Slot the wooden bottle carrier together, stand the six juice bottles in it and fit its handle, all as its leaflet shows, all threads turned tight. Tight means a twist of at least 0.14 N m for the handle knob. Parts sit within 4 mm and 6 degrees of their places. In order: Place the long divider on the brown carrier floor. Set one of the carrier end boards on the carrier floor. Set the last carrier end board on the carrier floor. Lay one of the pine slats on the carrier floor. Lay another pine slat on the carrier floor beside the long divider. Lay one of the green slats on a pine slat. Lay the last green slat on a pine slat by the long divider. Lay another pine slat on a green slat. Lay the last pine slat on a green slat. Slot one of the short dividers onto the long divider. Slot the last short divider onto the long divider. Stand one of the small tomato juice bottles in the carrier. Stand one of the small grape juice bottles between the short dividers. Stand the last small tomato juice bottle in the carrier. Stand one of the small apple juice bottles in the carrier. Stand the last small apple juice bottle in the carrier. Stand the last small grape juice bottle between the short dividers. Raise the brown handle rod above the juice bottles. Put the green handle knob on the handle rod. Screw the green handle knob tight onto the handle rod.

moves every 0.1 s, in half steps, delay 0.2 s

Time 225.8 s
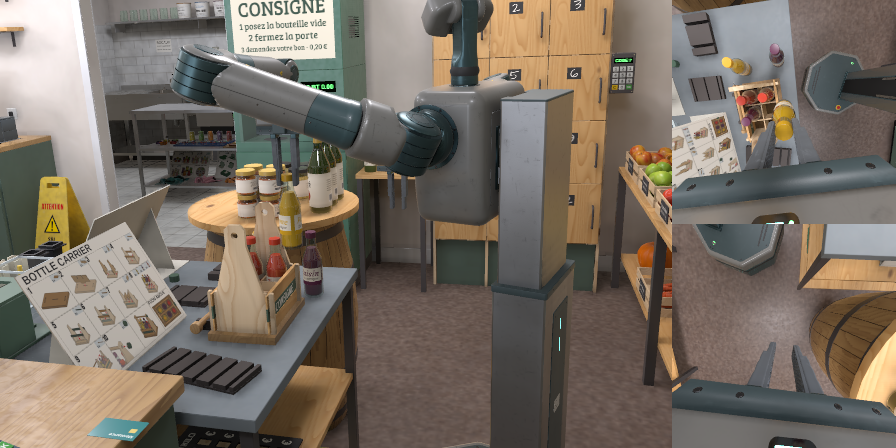C516 R546645798500600500407500536030e627550792 L463591653500600501597500477030e437519569

L420562429e505560422
L440564454e500552453
L461556474e497540476
L481536488e497524495
Le498510497
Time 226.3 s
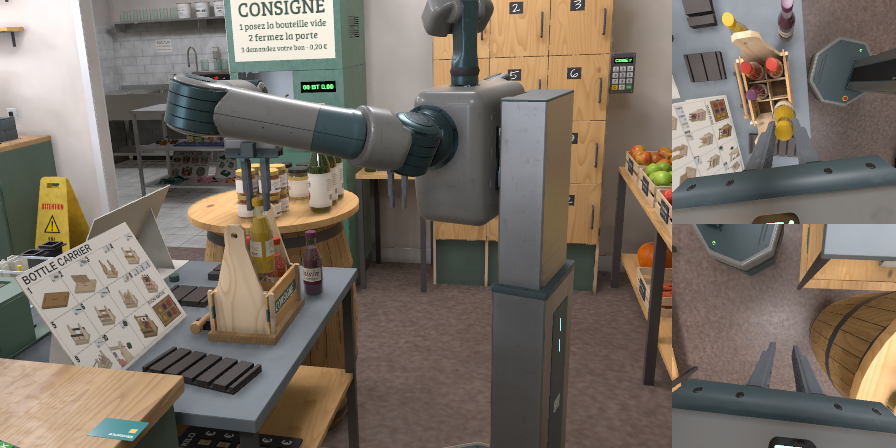C516 R546644797500600500407500536030e627550792 L448602638500600500597500477030e438530553

L501504497
hold
hold
hold
hold
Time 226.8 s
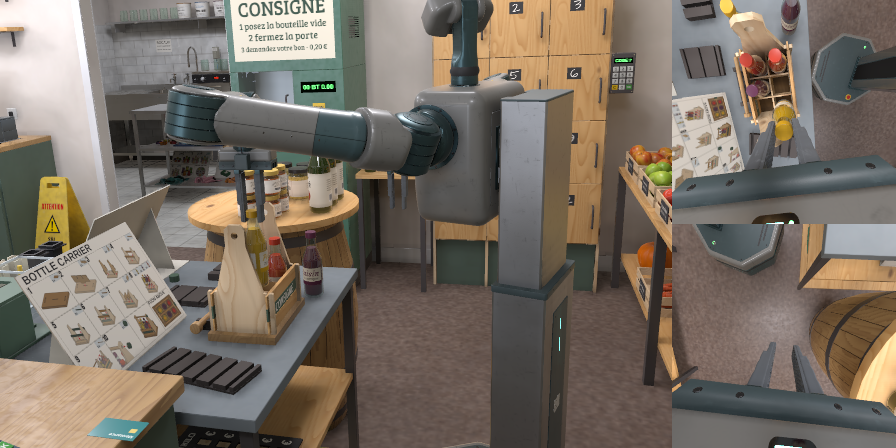C516 R546645798500600500407500536030e627550792 L446606637500600500597500477030e437532552

hold
L502496499
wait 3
L502496499
hold
hold
L502502499500502500500
L502510499
L502530499
L503548498
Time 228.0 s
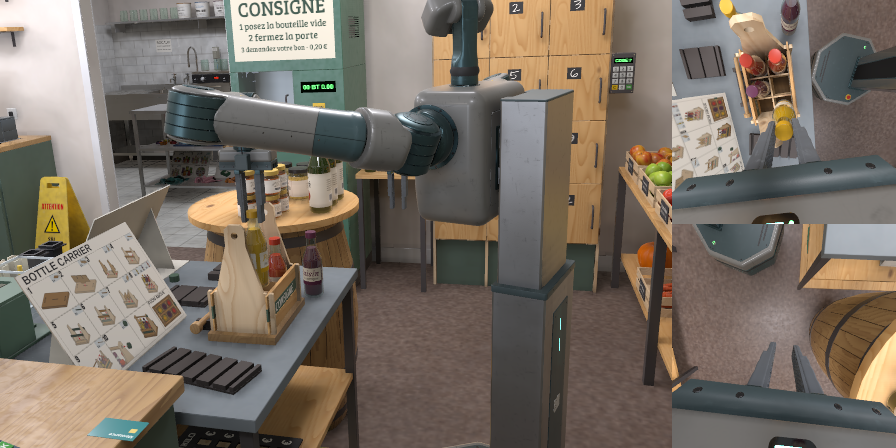C516 R546645798500600500407500536030e627550792 L446607637500600500597500477030e437532553

L503562498
L502568496
L501568497e491532512
L501568497e492530510
L503568498e491532512
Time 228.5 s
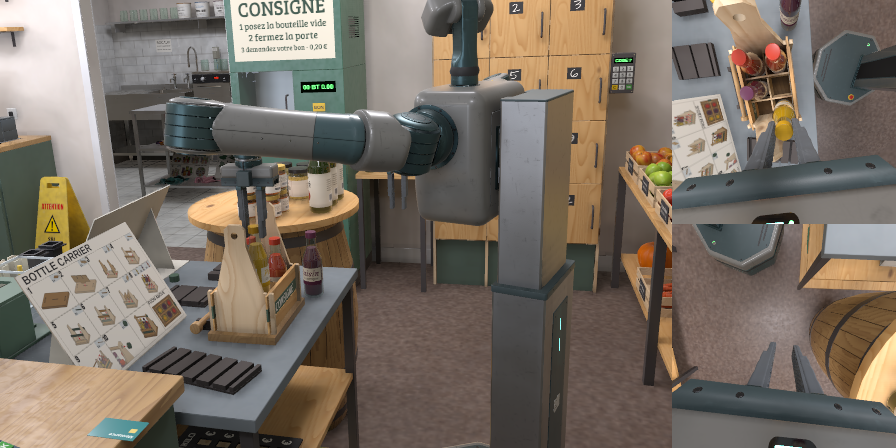C516 R546645798500600500407500536030e627550792 L446619637500600500597500476030e436538554

L503568498e492532510
L503560498
L501550497
L501530497
hold
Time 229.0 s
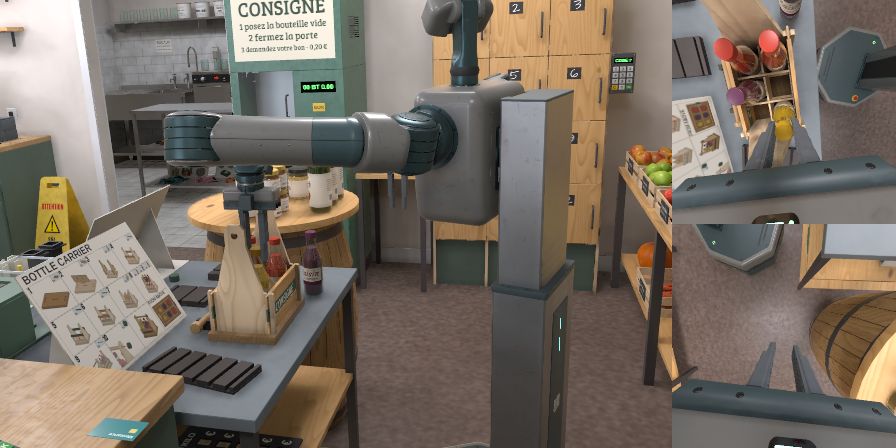C516 R546645798500600500407500536030e627550792 L446632637500600500597500476030e434544555

hold
hold
hold
L502500499501500502518
hold
hold
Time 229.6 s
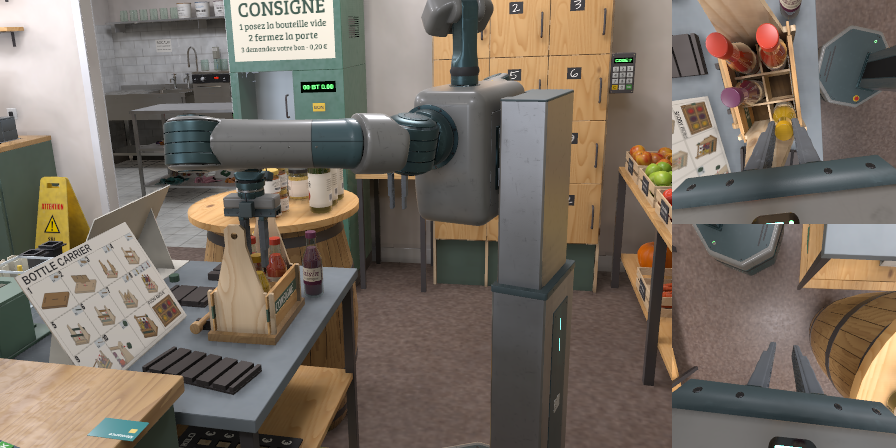C516 R546645798500600500407500536030e627550792 L446634637500600500597500476038e434545556

hold
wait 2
L501482497
L502462499500500500519
L500436507
L499420522
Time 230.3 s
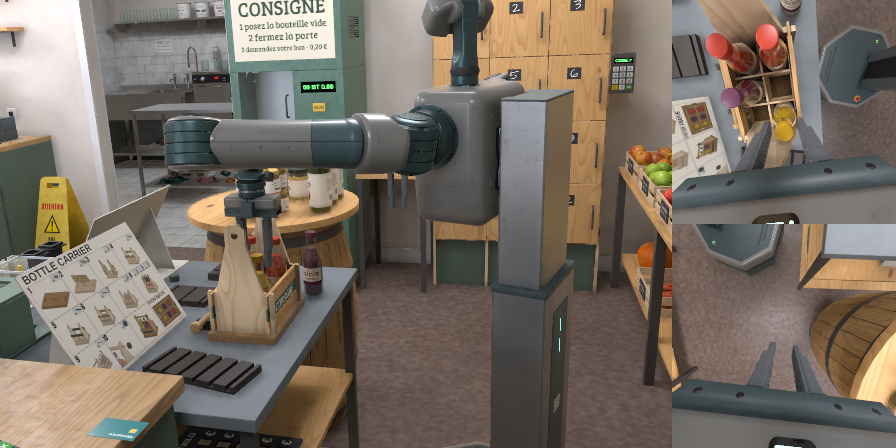C516 R546645798500600500407500536030e627550792 L446633637500600500597500476048e434545555

L495414554e492450554
L490412585e488444584
L489414609e486444609
L488414619e489448618
L488414624e495450624
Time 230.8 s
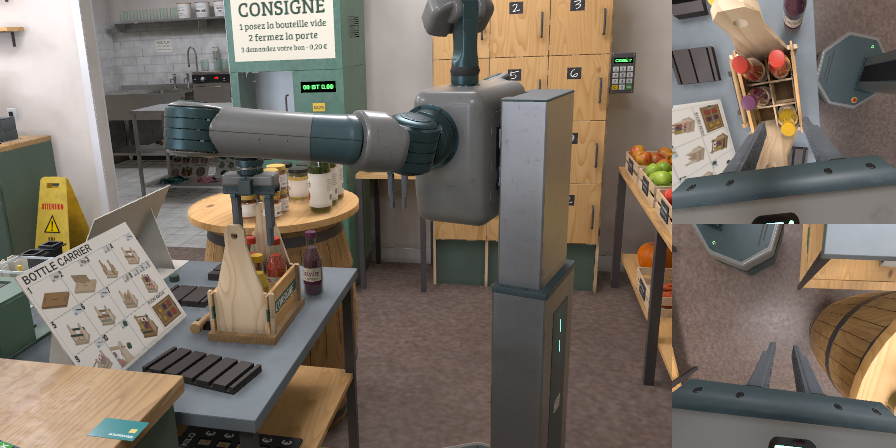C516 R546644797500600500407500536030e627550792 L445618646500600500597500476067e433535565

L488414624500500500500e500452621
L488414624e506456622
L490416623e512458621
L488416624e517460622
L488420624e523464624
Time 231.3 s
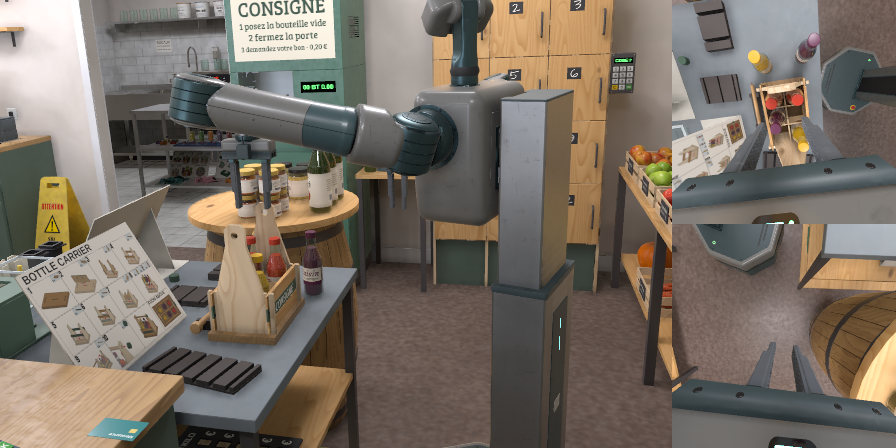C516 R546645798500600500407500536030e627550792 L442602671500600500597500476067e433526589

L487434627e528474628
L487460627
L489514609
L491570582
L494616548
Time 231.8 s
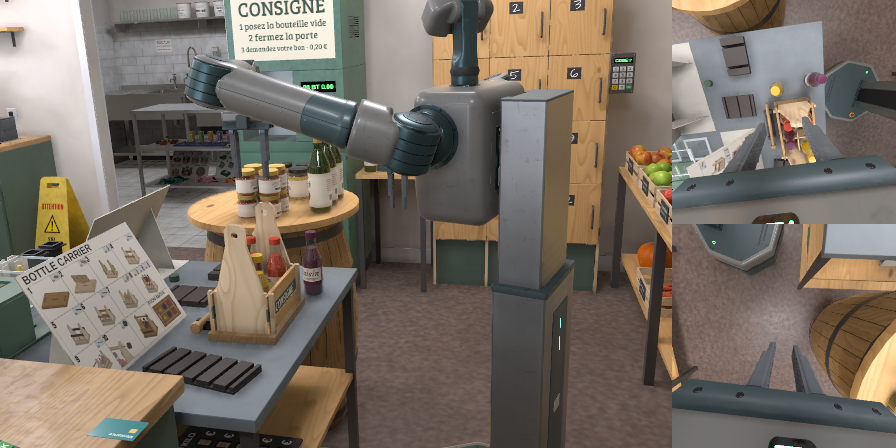C516 R546645798500600500407500536030e627550792 L440589696500600499597499476067e438521613

L496640521
L498648504
L501646497502498499500e488578514
L502622496e491566512
L503592498
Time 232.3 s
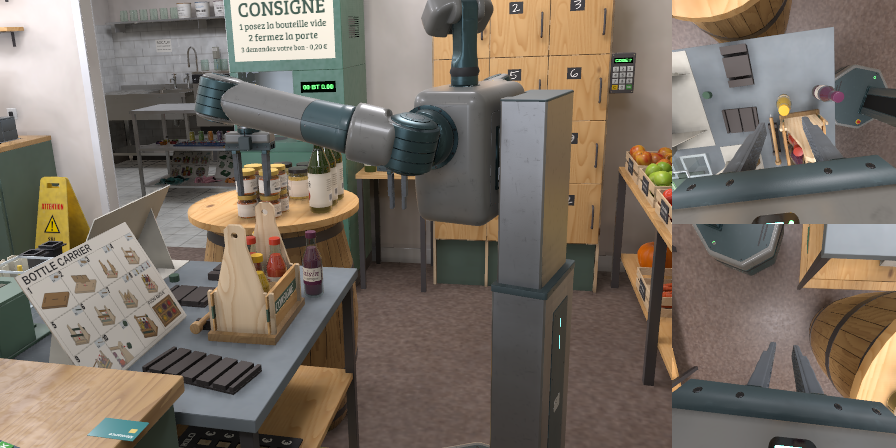C516 R546645798500600500407500536030e627550792 L438612705500600499597500477067e436535620

L503554498501500502500
L502526496
hold
hold
hold
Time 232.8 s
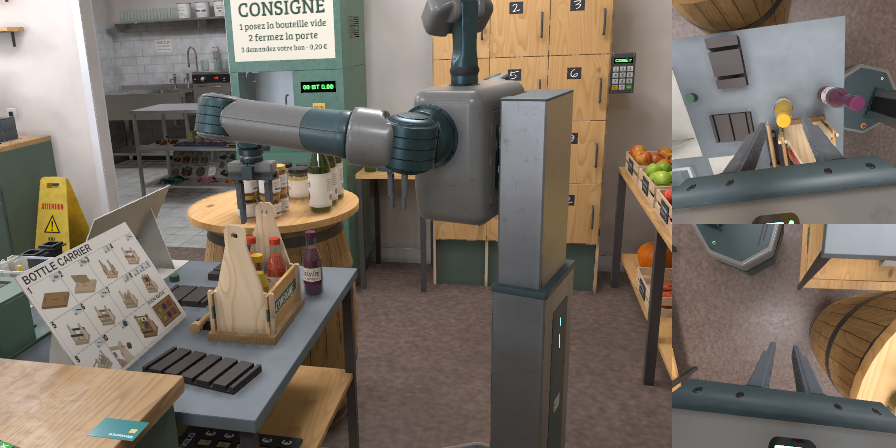C516 R546645798500600500407500536030e627550792 L439627705500600500597500477067e435541621

hold
hold
hold
L500498496
hold
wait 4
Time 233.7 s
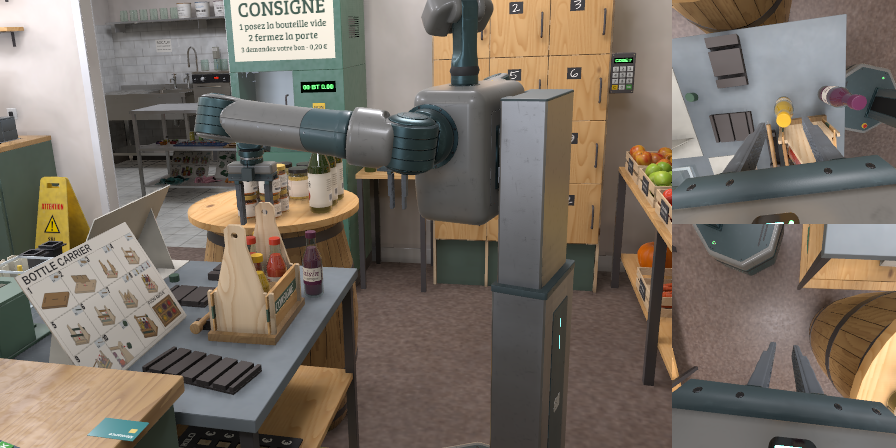C516 R546645798500600500407500536030e627550792 L439627705500600500597500477067e435541621

hold
L500514500
L501530502
L501552502
L503564501502500499500
L502558499
L501544497
L501524497
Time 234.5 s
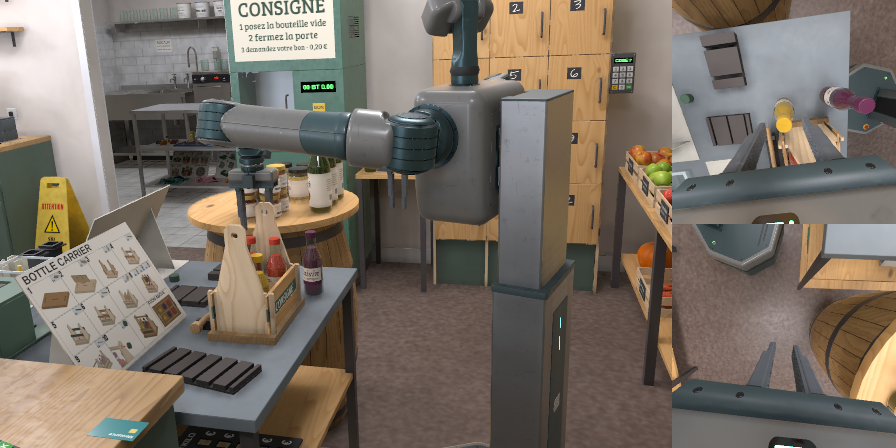C516 R546645798500600500407500536030e627550792 L439635705500600500597500477067e435547623

hold
hold
hold
L501498497500500500460
L501498497500500500460
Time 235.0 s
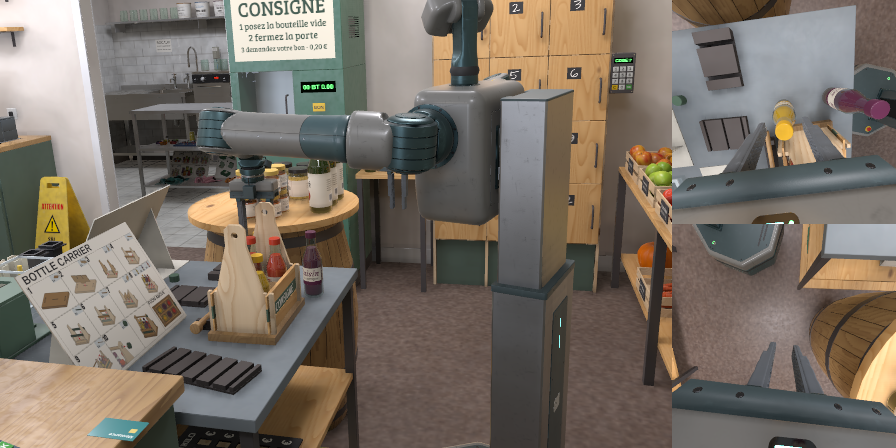C516 R546645798500600500407500536030e627550792 L439640705501600500597500477067e435549623

L501498497500500500460
L502498496500500500490
L501498497500500500490
L501498497500500500490
hold
hold
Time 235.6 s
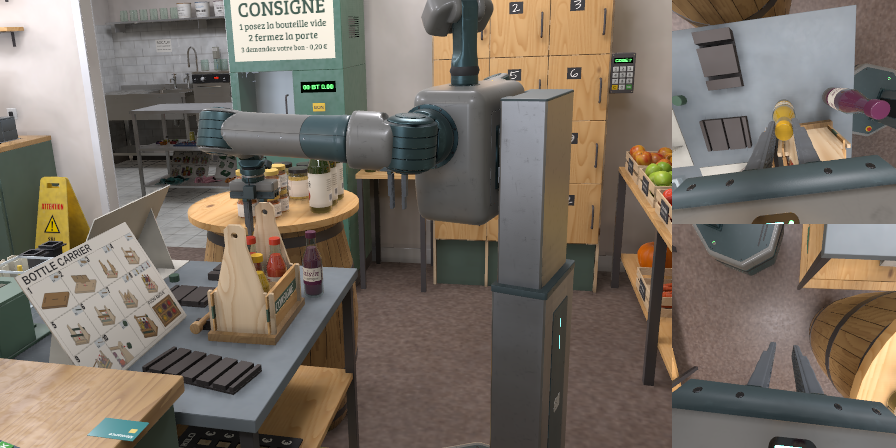C516 R546645798500600500407500536030e627550792 L439640705500600500597500477029e435549623

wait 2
L501484497
L495468496
L471444494
L438426490
L410412482
L395410469
L396408448
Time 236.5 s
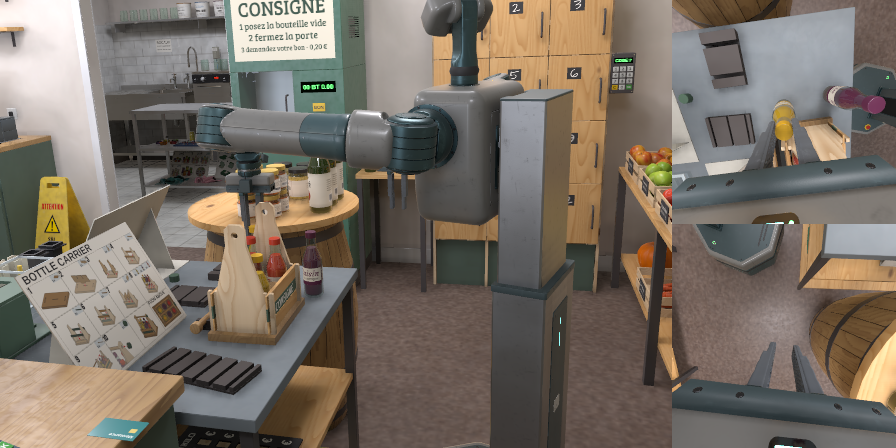C516 R546645798500600500407500536030e627550792 L433632705501600500597499477029e435545621

L405412424
L423416399501502502500
L439420383e486458399
L458424371e489458385
L474428364e494460378
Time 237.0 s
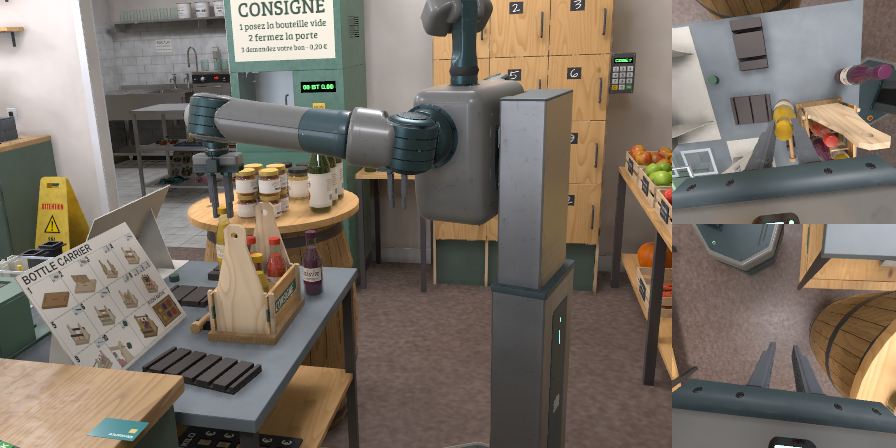C516 R546645798500600500407500536030e627550792 L414616693500600500597500477029e432538607

L491432361e499466370
L505436357e504472367
L518436359e511474367
L530436363e517476373
L555444381e522478384
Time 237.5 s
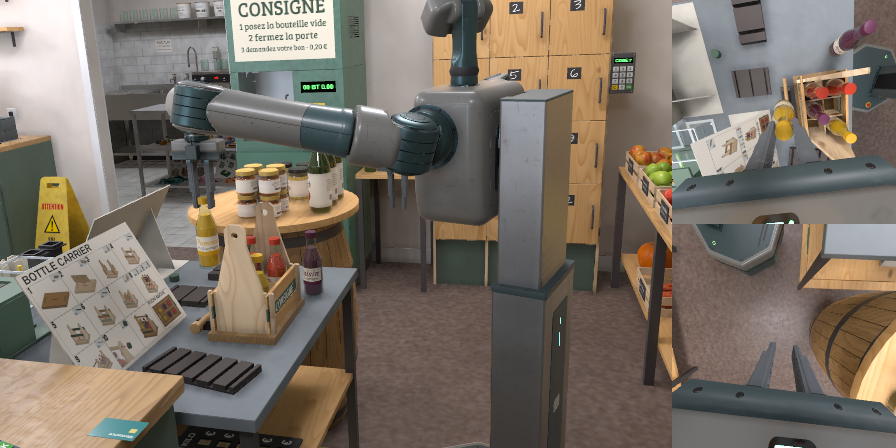C516 R546645798500600500407500536030e627550792 L410602666500600500597500476029e432530580

L580462403
L590504425
L585544440
L563564458
L541562471
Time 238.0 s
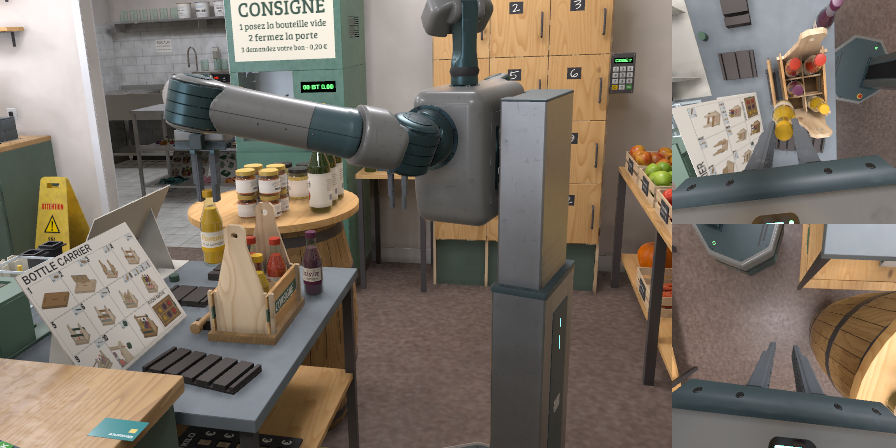C516 R546644798500600500407500536030e627550792 L422596646499600501597501476029e436529560

L523540484
hold
hold
hold
hold
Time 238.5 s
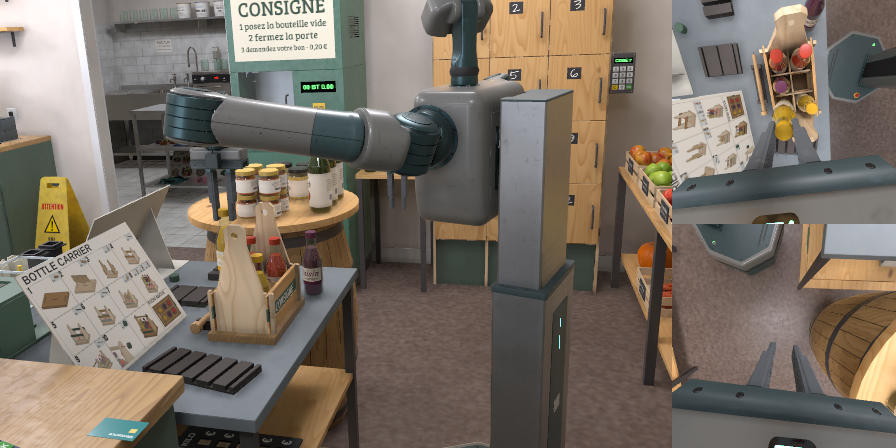C516 R546645798500600500407500536030e627550792 L429606641500600500597500476029e436533556

hold
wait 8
L503502498
L504510500501498502500
L506528499
L503546498e494520506
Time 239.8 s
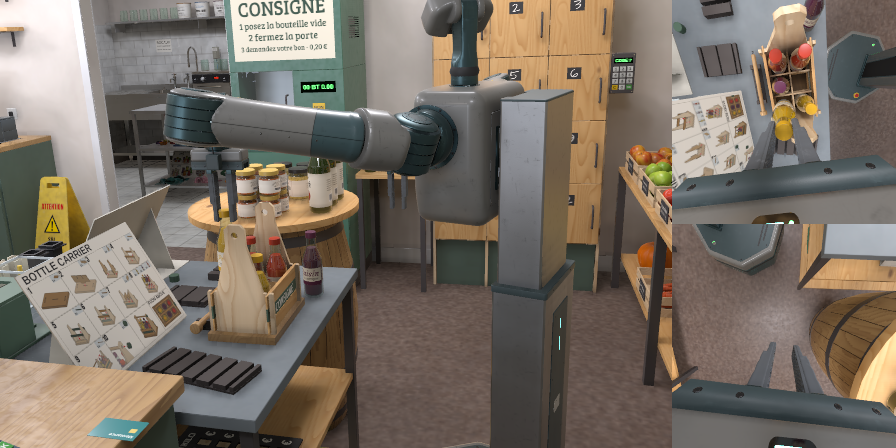C516 R546645798500600500407500536030e627550792 L429607641500600500597500476029e436533556

L502562496e493524511
L501568497e492530510
L501570497e492528514
L502568499
L502570496
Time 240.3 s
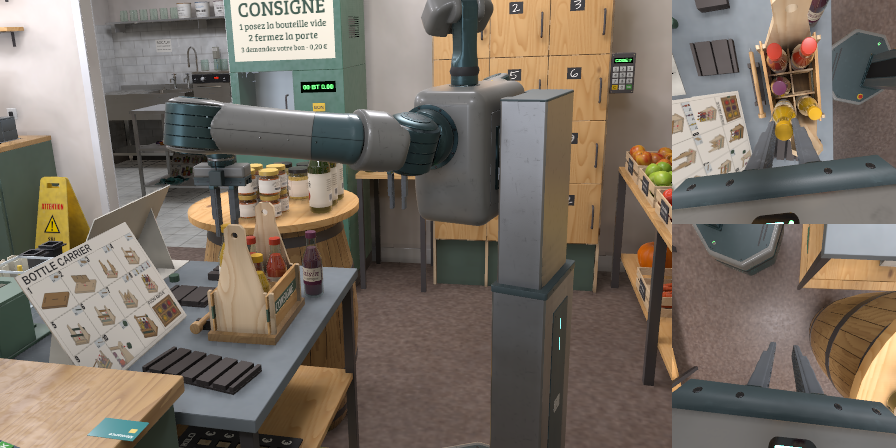C516 R546645798500600500407500536030e627550792 L429618641500600501597501477029e435538557

L502568499
L502562496
L501550497
L501530497
L502514499
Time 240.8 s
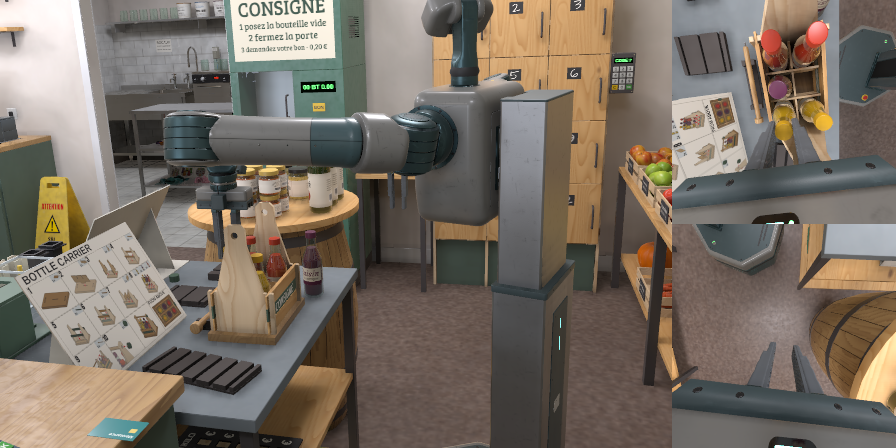C516 R546645798500600500407500536030e627550792 L429632641500600500597500477029e434544558

hold
hold
L503500498500500500519
hold
L501500497
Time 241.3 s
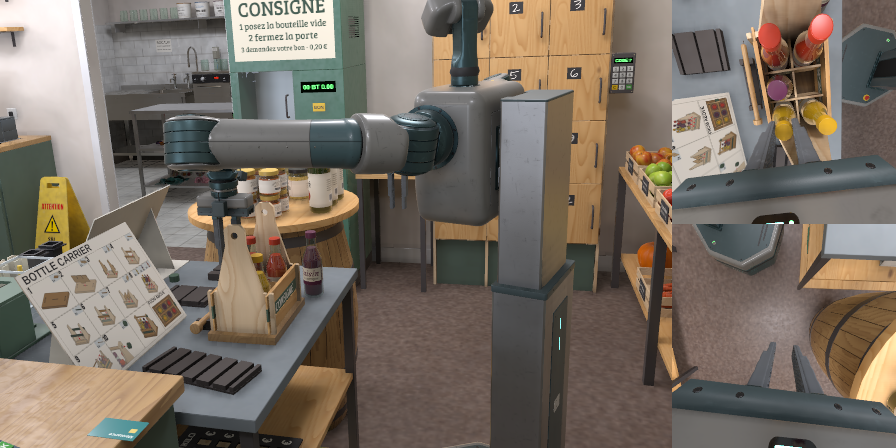C516 R546645798500600500407500536030e627550792 L429634641499600500597501477048e433545559

hold
hold
hold
L501482497
L502464499500500500518
L504438502
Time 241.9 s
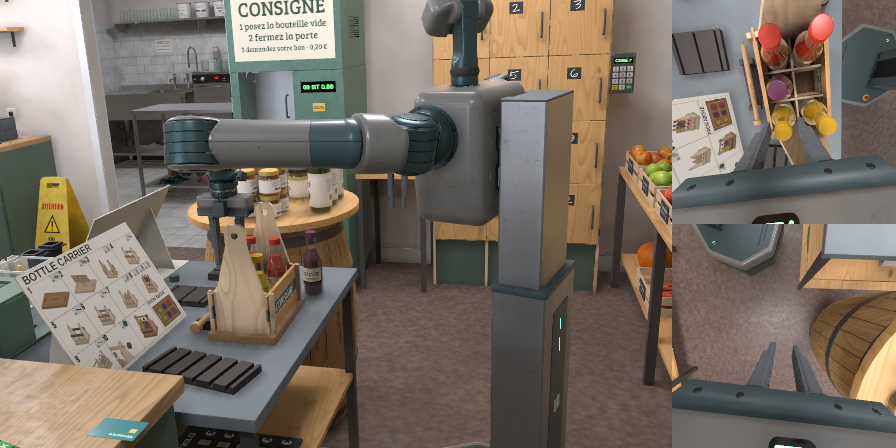C516 R546645798500600500407500536030e627550792 L429634641500600500597500477048e433546558

L511420510
L525404527e500452523
L540394548e497440546
L553390561e497434565
L557388568e498434571
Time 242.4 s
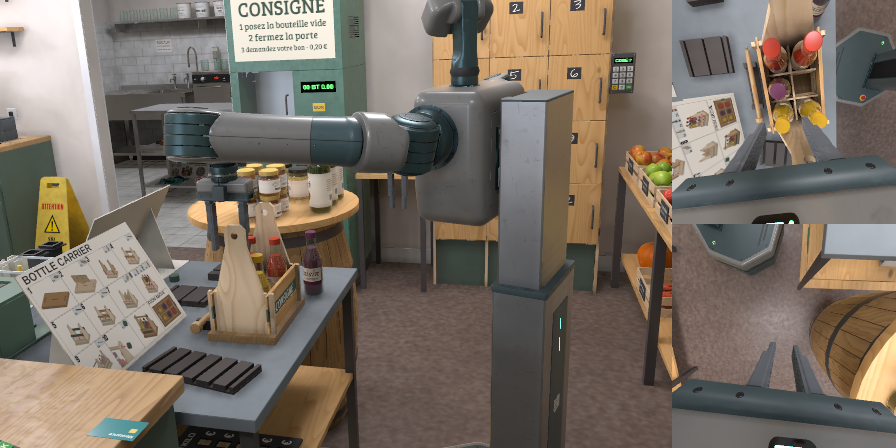C516 R546644798500600500407500536030e627550792 L431621644500600500597501477066e434538560

L560386569e502432573
L560388569e505434579
L565392573e508432584
L568404578e511438592
L575432590e512448605
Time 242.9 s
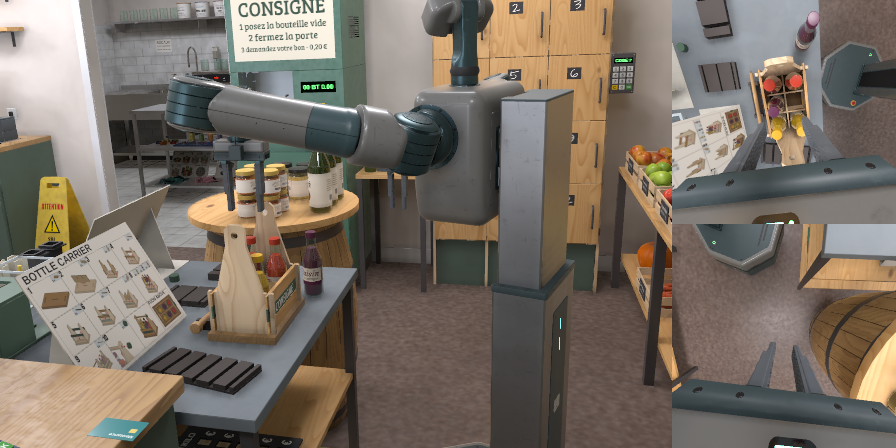C516 R546645798500600500407500536030e627550792 L442599658499600500597501477066e434525574

L581468596e511464615
L581514596e506490620
L578552591e505508618
L571582583501500497500
L566600575
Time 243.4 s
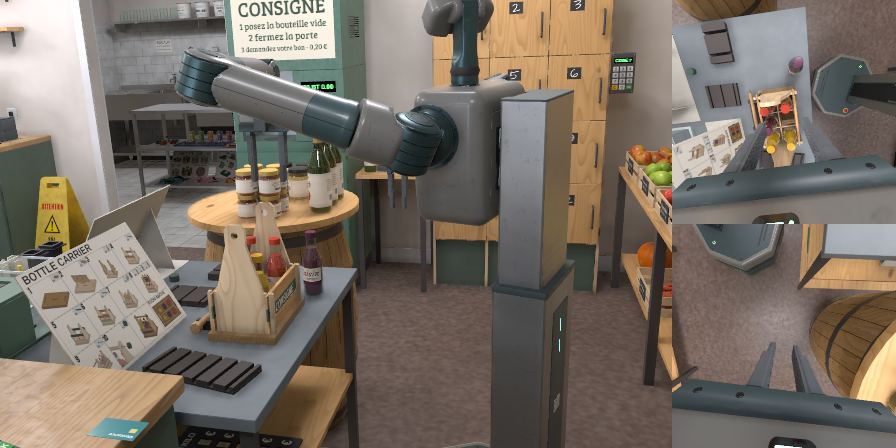C516 R546645798500600500407500536030e627550792 L457591676499600500597501477066e436518596

L564606571
L561608571
L561610571
L559606567
L546592549e514554578
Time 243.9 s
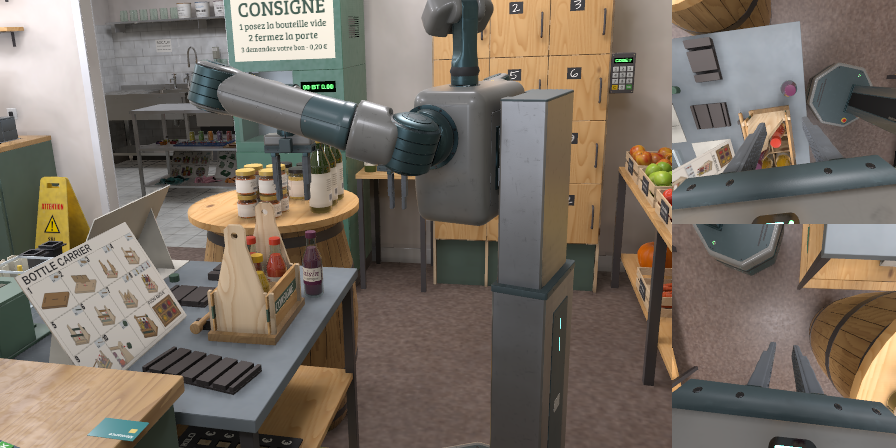C516 R546645798500600500407500536030e627550792 L469610691500600499597499477066e437528617

L529574529
L513546511
hold
hold
hold
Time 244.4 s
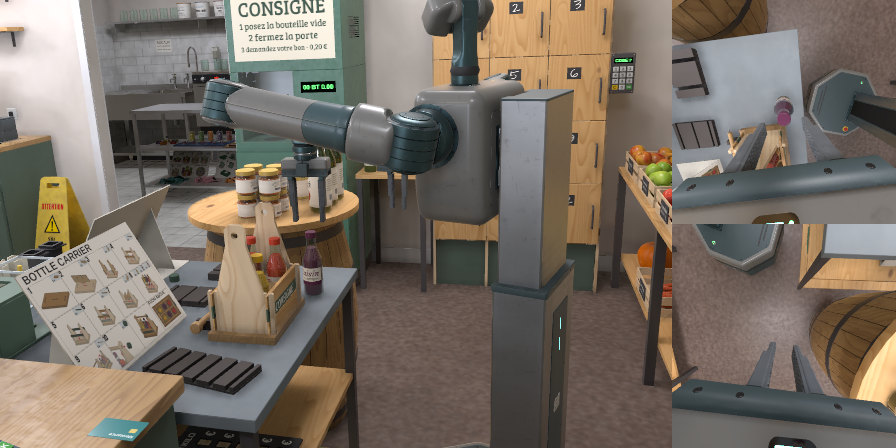C516 R546645798500600500407500536030e627550792 L476626700501600499597499477066e439535627

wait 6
L500498496
hold
hold
L499514498
L499532498501502502500
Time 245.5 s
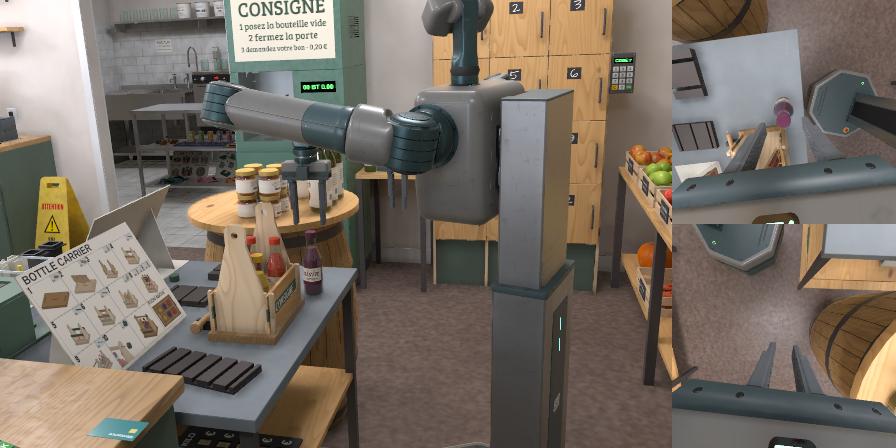C516 R546645798500600500407500536030e627550792 L476627700501600500597499477066e438536627

L499554498
L501566497
L501560497
L501544497
L501524497
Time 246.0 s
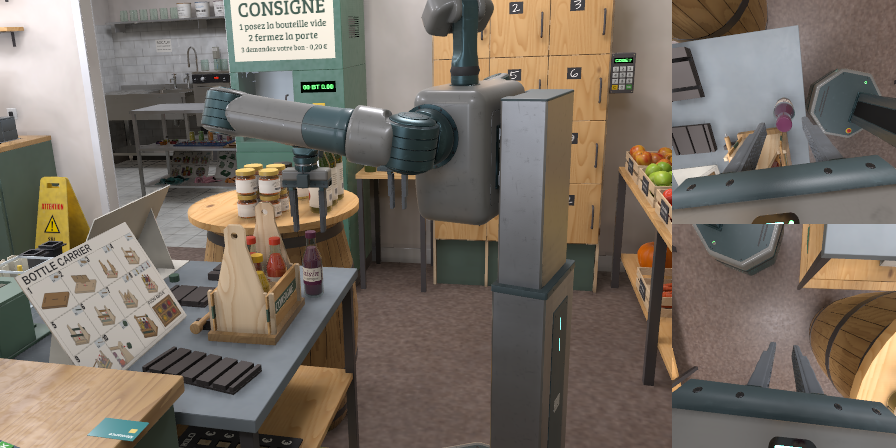C516 R546645798500600500407500536030e627550792 L476635700500600500597500476066e438542629

hold
hold
L501500497
L501500497500500500460
L501498497500500500460
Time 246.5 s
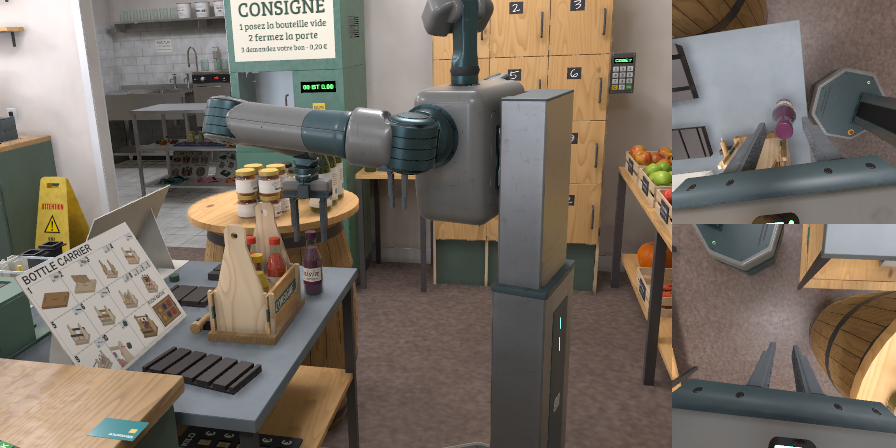C516 R546645798500600500407500536030e627550792 L476640700500600500597500476066e438544629

L501498497500500500460
L501498497500500500490
L501498497500500500490
L501498497500500500490
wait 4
L501484497
L501466495
L504434479
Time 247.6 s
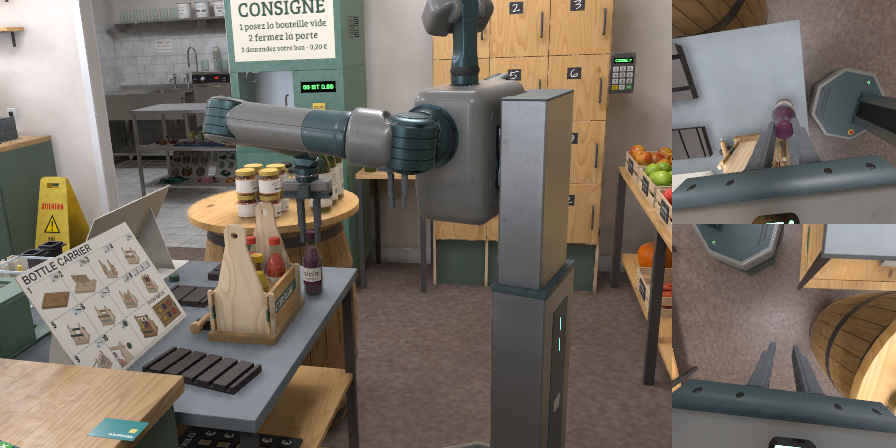C516 R546645798500600500407500536030e627550792 L476640700500600500597500476029e438544629

L507404461e496434463
L511378440e494418443
L512366427e497410432
L514362422e497414425
L514364419e501414420
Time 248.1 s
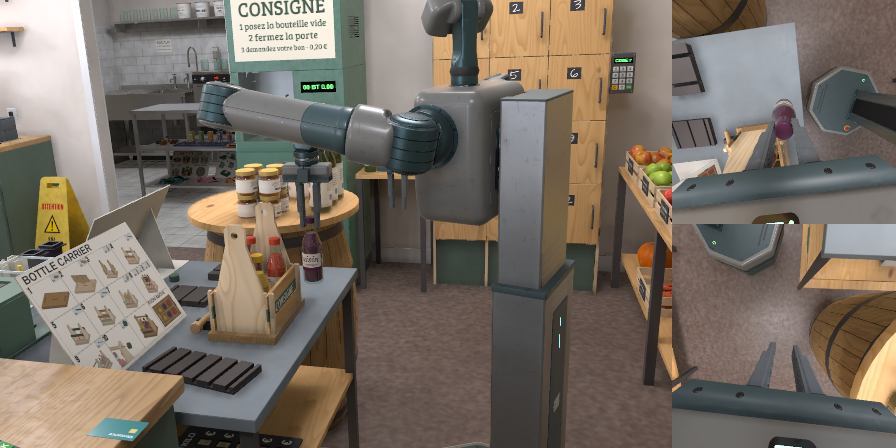C516 R546645798500600500407500536030e627550792 L477622693500600500597500476029e437532621

L514364419e506414417
L512366416500498500500
L499372409
L481388402
L448430398
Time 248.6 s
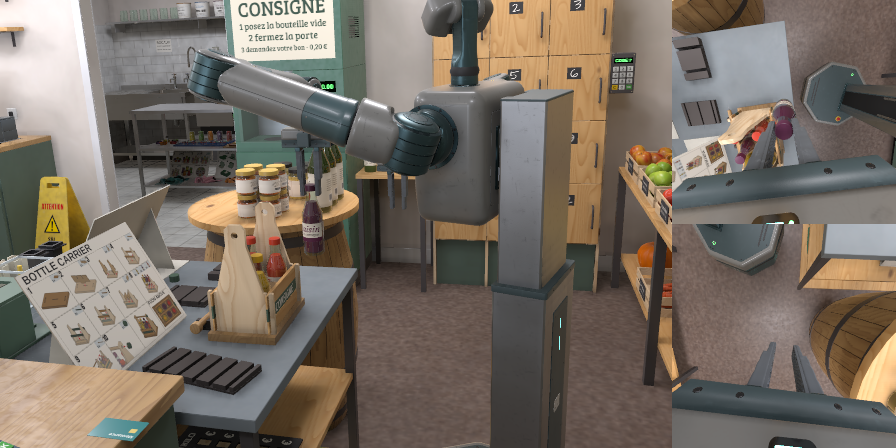C516 R546645798500600500407500536030e627550792 L479597677500600500597500477029e438515604

L418472398
L394514405e484544372
L386540414e485558385
L392562436e486562410
L406574456e487564443
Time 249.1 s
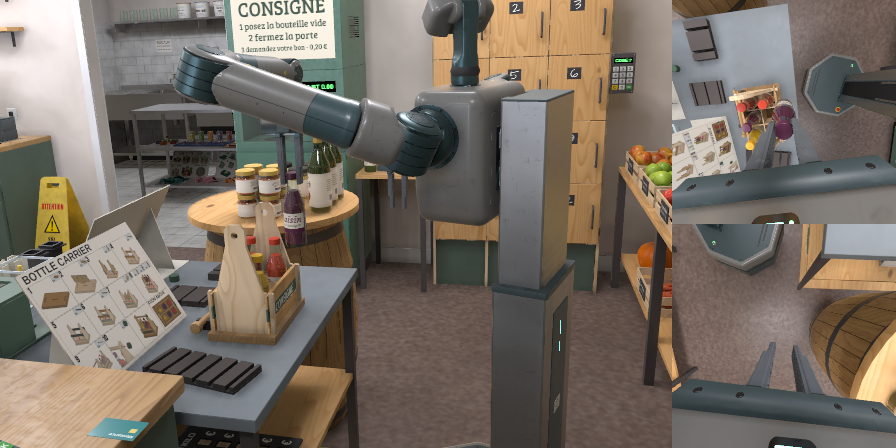C516 R546644798500600500407500536030e627550792 L464591659500600500597500477029e436518578

L430574477e487556466
L454564490e488546488
L476542496e493528500
hold
hold
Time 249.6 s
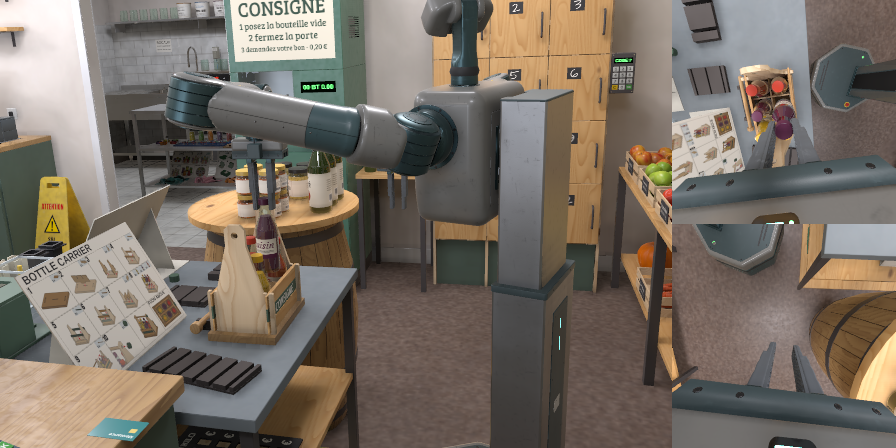C516 R546645798500600500407500536030e627550792 L451605654500600500597500477029e434528570

hold
hold
hold
hold
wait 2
L502502499
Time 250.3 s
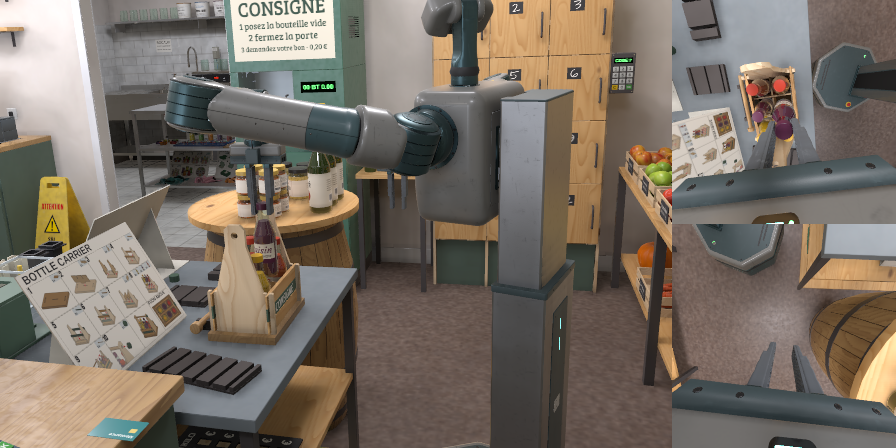C516 R546645798500600500407500536030e627550792 L450606653500600500597500477029e434529570

L502512499
L502532499
L501548497
L502562496
L502566496
L502568496e492536514
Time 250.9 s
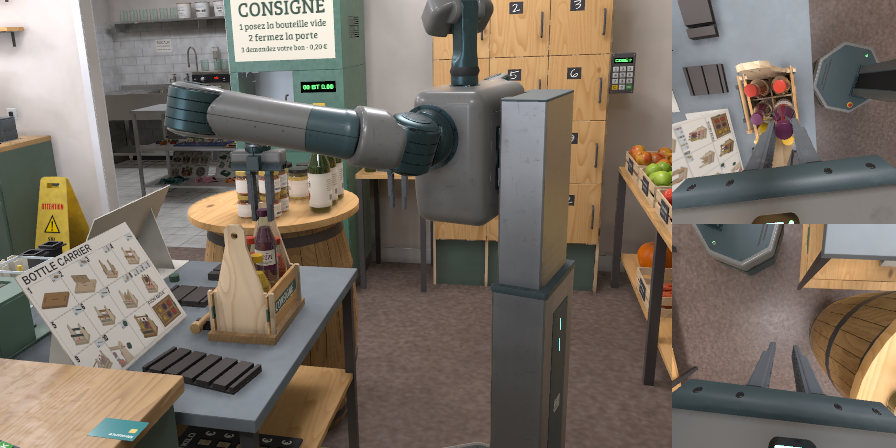C516 R546645798500600500407500536030e627550792 L450613654500600500597500477029e432533571

L503568498e492536514
L501568497e493536516
L501568497e493538511
L501560497
L502550496
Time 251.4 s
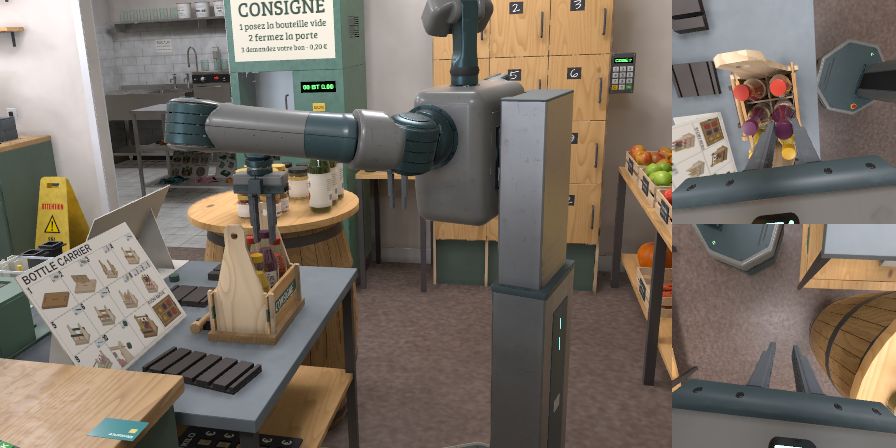C516 R546645798500600500407500536030e627550792 L450627654500600500597500477029e431540573

L502530496
L502514496
hold
hold
hold
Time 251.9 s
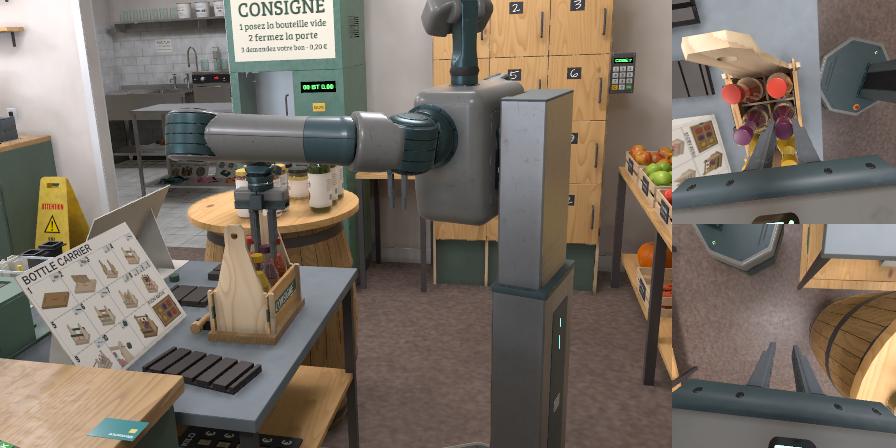C516 R546645798500600500407500536030e627550792 L450634654500600500597500477029e430544574

L501500497500502500519
hold
L501500497
hold
hold
hold
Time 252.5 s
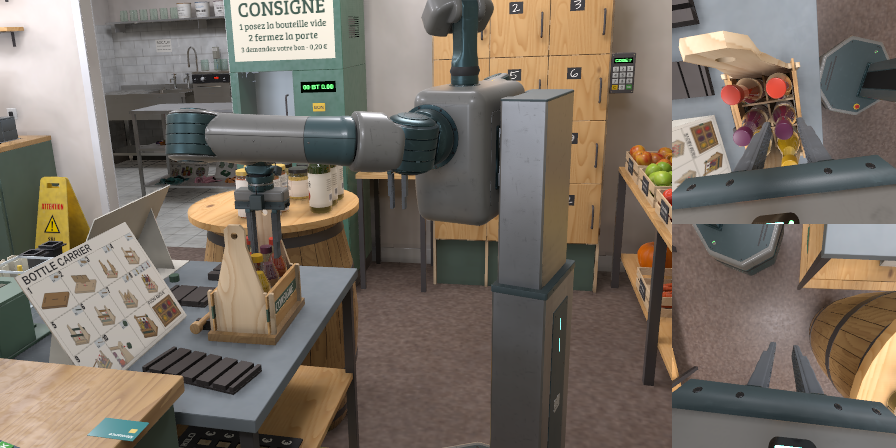C516 R546645798500600500407500536030e627550792 L450634654500600500597500476048e430544574

L501482497
L501462497500500500491
L501434497
L497418499
L473412505501500497500e508454490
L443420511500500496500
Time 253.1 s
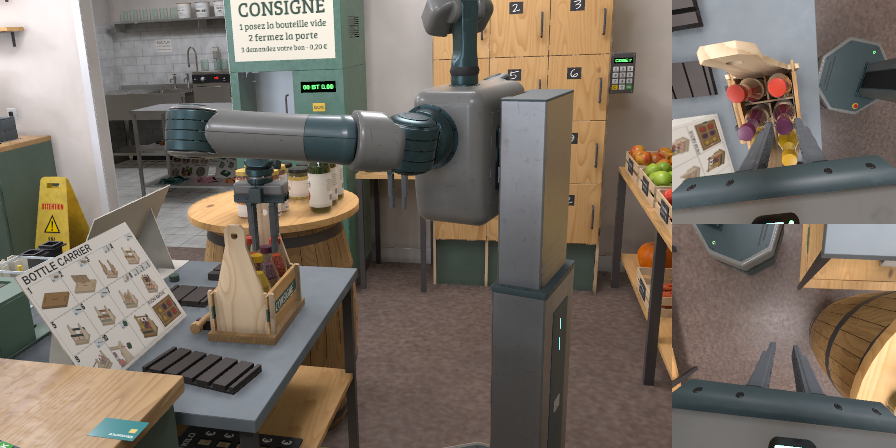C516 R546645798500600500407500536030e627550792 L450626654500600500597500476039e431540573

L407444521
L381468523499500494500
L365488511
L360496488499500494500
L368498455e501512478
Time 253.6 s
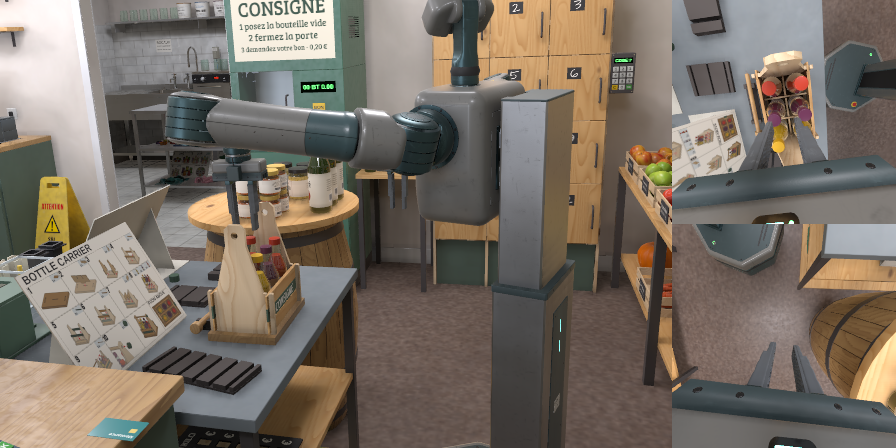C516 R546645798500600500407500536030e627550792 L433616657504600499597496476039e431537573

L382500424498500497500e505512457
L398514400498502497500e507520442
L415532393e508528439
L436556408498502497500e504538453
L457576432498500497500e501540474
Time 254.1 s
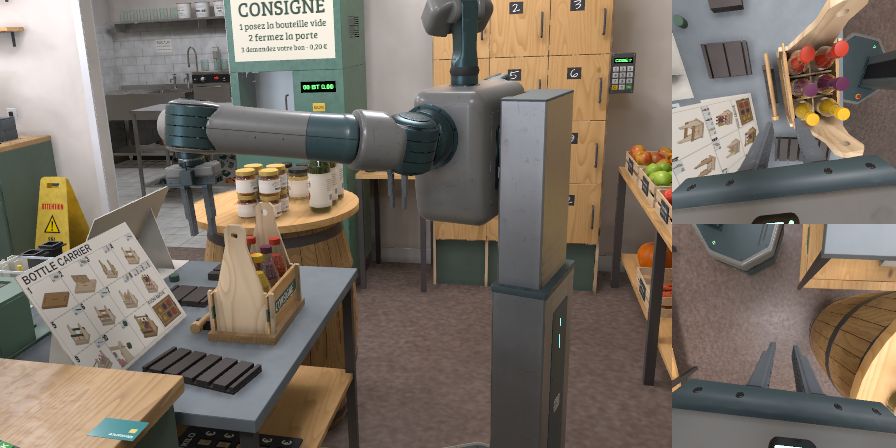C516 R546645798500600500407500536030e627550792 L410618644507600498597492476039e432540565

L476588461e498544489
L489596478501500497500e495548503
L497600490499500498500e494548513
L500602496499500498500e492550521
L503604498499500498500e494550525
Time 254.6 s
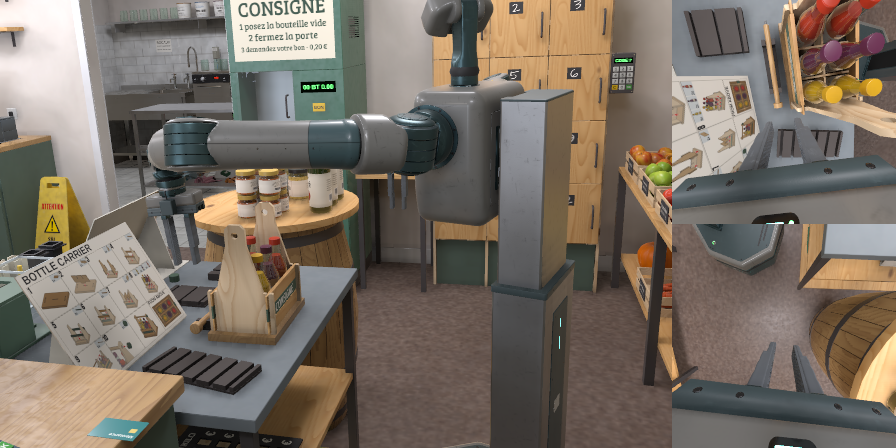C516 R546645798500600500407500536030e627550792 L404635636510599498596490476039e432548561

L503602498501500497500e494550525
L502604496501500497500
L501598497501502497500
L502588499
L502570499
